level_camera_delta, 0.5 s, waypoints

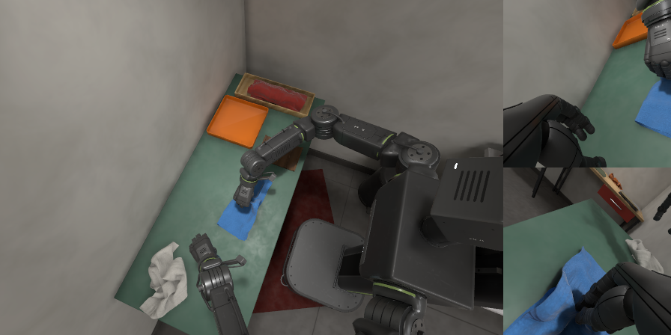R -23 952 256, 1 100 2, -38 3 -92, 0, tips 11 35 105, 18 42 106, 3 41 107, -11 38 103, -23 40 92. L -142 834 81, -6 100 7, 56 9 -83, 29, tips 12 -19 105, 18 -60 106, 4 -60 105, -10 -61 102, -23 -62 92. Base. Camera 1783, 0 92 39, 100 1 0

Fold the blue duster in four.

R500446500499500500500t508539475i497478488m502486492r500500500l500500500 L500500500t500500500i500500500m500500501r500500500l500500500 B500500500
